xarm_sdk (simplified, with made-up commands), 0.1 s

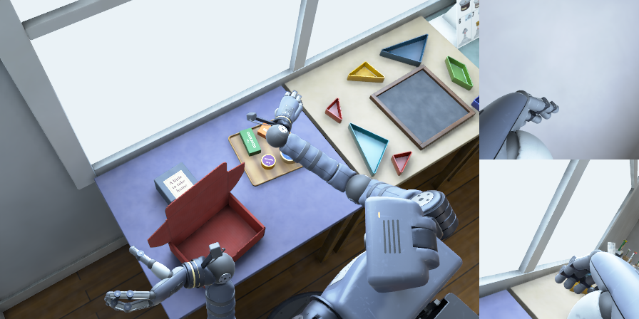R 674 -351 190, 38 -39 -84, 26 -83 50, 64, tips 15 8 124, 21 86 126, 4 87 125, -12 87 122, -28 89 109. L 438 430 546, 86 48 17, 51 -83 -22, 96, tips 15 12 123, 21 -106 124, 4 -106 125, -13 -107 122, -28 -104 102. Base. Camera 63 472 1603, 34 -35 -87, -68 -74 3
right.set_servo_cartesian([674.1, -351.2, 190.0, 149.1, -12.1, 24.4])
right.set_gripper_position(566)
right.move_thumb(15.1, 7.5, 124.4)
right.move_index(21.0, 86.2, 125.6)
right.move_middle(4.1, 86.7, 125.1)
right.move_ring(-12.4, 87.1, 121.7)
right.move_little(-27.6, 88.6, 109.4)
left.set_servo_cartesian([438.1, 430.5, 546.3, -52.9, -73.9, -96.8])
left.set_gripper_position(850)
left.move_thumb(15.0, 12.0, 123.1)
left.move_index(21.1, -105.7, 124.2)
left.move_middle(3.9, -106.2, 125.3)
left.move_ring(-12.6, -106.9, 121.5)
left.move_little(-28.2, -104.4, 102.2)
base.move(0.0, 0.0, 0.0)

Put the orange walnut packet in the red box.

right.set_servo_cartesian([682.3, -340.5, 154.1, 157.7, -15.9, 21.8])
right.set_gripper_position(567)
right.move_thumb(15.2, 7.2, 124.4)
right.move_middle(4.1, 86.6, 125.1)
right.move_ring(-12.4, 87.0, 121.7)
left.set_servo_cartesian([438.1, 430.6, 546.1, -52.9, -73.9, -96.9])
base.move(0.1, 0.0, 0.0)
